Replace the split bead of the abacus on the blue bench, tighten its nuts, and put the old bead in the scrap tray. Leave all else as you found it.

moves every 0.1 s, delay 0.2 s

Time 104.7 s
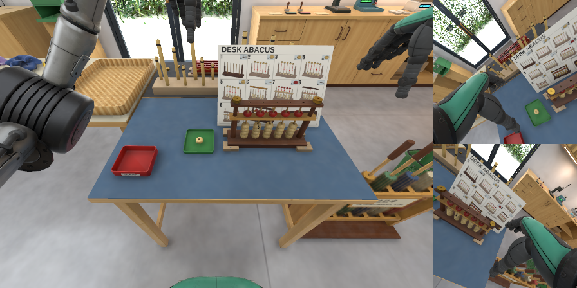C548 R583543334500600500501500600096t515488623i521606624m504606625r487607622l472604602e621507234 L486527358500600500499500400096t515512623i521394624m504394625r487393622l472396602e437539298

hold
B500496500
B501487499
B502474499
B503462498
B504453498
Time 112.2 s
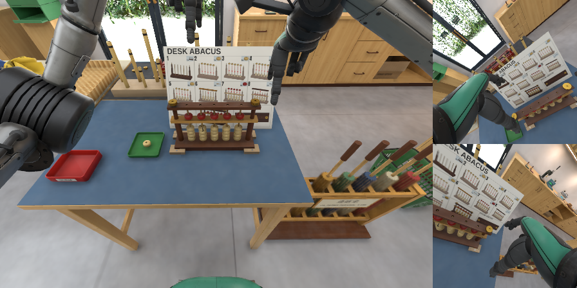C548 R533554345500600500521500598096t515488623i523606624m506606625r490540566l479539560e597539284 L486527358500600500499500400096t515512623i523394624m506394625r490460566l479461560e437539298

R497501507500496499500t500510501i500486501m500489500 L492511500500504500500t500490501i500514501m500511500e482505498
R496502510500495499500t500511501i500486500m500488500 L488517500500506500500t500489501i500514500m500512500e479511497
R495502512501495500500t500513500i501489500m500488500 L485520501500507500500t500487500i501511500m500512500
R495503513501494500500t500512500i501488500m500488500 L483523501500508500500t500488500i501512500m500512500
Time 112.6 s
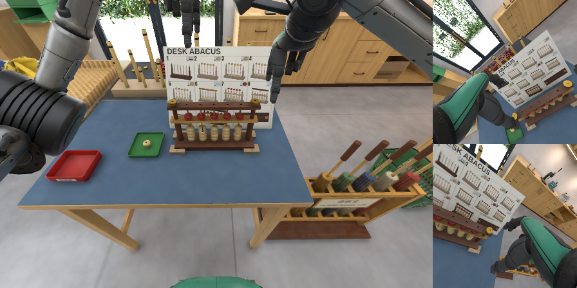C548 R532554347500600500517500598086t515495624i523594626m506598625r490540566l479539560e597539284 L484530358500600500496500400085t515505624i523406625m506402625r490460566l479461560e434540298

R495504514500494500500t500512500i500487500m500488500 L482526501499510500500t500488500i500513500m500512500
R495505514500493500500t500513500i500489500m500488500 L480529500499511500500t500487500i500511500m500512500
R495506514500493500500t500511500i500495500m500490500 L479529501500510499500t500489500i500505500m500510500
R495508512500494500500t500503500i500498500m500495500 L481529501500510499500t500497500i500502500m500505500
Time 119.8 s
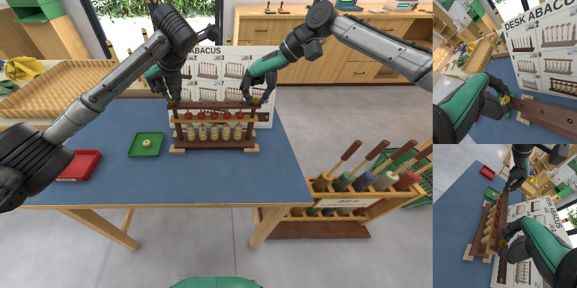C548 R528574361502600501401501516018t516530624i524562625m506564625r490541557l479541552e592538288 L467572359502600502574499432016t515467623i524439625m506433626r490459557l478459552e420552293

R499499499500479499500 L496498499500478500500t498486496m500510496r500498499
R499499499500491499500
hold
R499499499 Lt496484495i499504499m500508497
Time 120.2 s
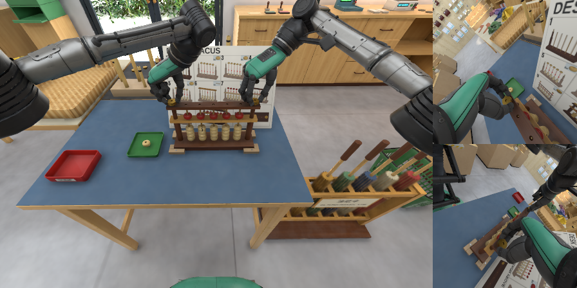C548 R527574360500600502406500465018t517530624i524563625m506564625r490542556l478542551e576537295 L465572359500600502598500481016t519470624i524440625m505437625r490458556l478458551e427528296

Rt499515495i499494498m500495498 Lt497487496i499503499m500506497e500492499
R498498499t500506498i500498499m500498499 L498498499t499494499i500502500m500503499
R497497499t500499500i500501500m500501500 L497497498t501500500i500500499m500500499e500492499
R497497499t500499500m500501500 Lt500501500i500499500m500499500e499494499
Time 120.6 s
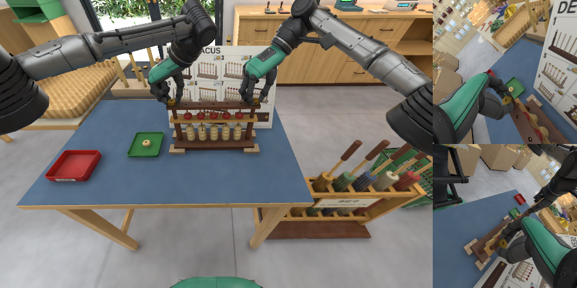C548 R527574361500600502407501463018t517531624i524563626m506564625r490542556l478541551e575537295 L465572359500600502598500482016t518470624i524440625m506437625r490457556l478458551e427527296

Rt500499500i500502500m500502500 Lt500501500i500498500m500498500
Rt499499500i500503500m500503500 L499500499499500500500t499501499i500497500m500497500e502495500
R499499499499501499500t499498499i500505500m500505500 Lt498502499i500495500m500495500e503493500
Rt498495499i500507500m500506500r500498503l500499501 L500499500498500500500t496505499i500491500m500493500r500500503l500500503
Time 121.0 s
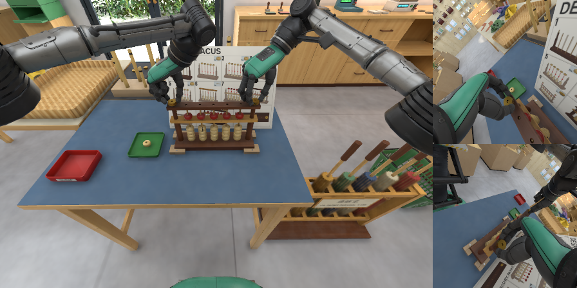C548 R527573361500600502407501463024t518526625i524564625m506565625r490542556l478541551e575536295 L465572359500600502598500482021t520474625i524439625m506436625r490457556l478458551e427524296

Rm500504500r500498506l501498505 Lt495505499r500502506l500502505e504495500
R500500500499500500500t498497500 L500499500499500500500t496503500m501497500r500504505l501503504
Rt499500500 Lt498500500i500498500r500502505l501502504
Rr500500502l500500502 Lr500501504l501501504
